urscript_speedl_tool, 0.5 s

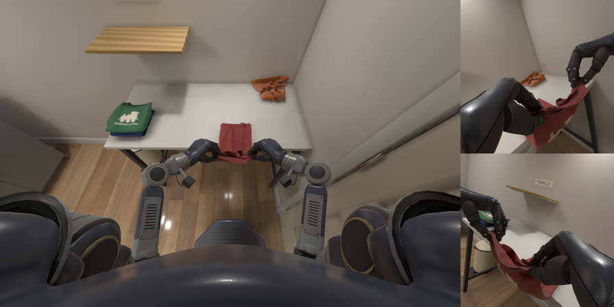R 84 521 295, -57 79 22, -37 -48 79, 0, tips 15 40 125, 21 54 127, 2 50 127, -13 47 122, -28 49 109. L -47 521 294, 57 79 22, -37 48 -79, 0, tips 14 -38 125, 20 -52 126, 5 -52 126, -13 -47 122, -28 -49 109. Base. Head 0 60. Camera 695, 0 87 50, 100 0 0

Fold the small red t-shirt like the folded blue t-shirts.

speedl(in_tool([-0.050, 0.101, -0.013, 0.35, -0.01, 0.16]), a=5) # right
rq_move(254) # right
set_thumb([0.000, 0.000, 0.000]) # right
set_index([0.000, 0.000, 0.000]) # right
set_middle([0.000, 0.000, 0.000]) # right
set_ring([0.000, 0.000, 0.000]) # right
set_little([0.000, 0.000, 0.000]) # right
speedl(in_tool([-0.044, -0.109, -0.004, -0.36, -0.01, -0.16]), a=5) # left
rq_move(254) # left
set_thumb([0.000, 0.000, 0.000]) # left
set_index([0.000, 0.000, 0.000]) # left
set_middle([0.000, 0.000, 0.000]) # left
set_ring([0.000, 0.000, 0.000]) # left
set_little([0.000, 0.000, 0.000]) # left
set_base([0.000, 0.000, 0.000])
set_head([0.00, 0.00])
